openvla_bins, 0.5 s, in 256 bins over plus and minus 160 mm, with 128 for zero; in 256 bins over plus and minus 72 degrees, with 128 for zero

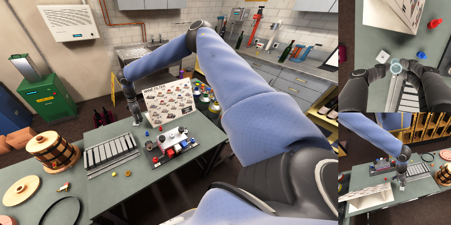R -246 51 940, 0 74 68, 60 54 -59, 19, tips 0 -20 176, 15 21 178, -15 21 177. Base. Camera 775, 0 -74 -67

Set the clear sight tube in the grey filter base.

222 120 110 128 111 114 6 128 128 128 128 128 128 128 128 128 128 128 128
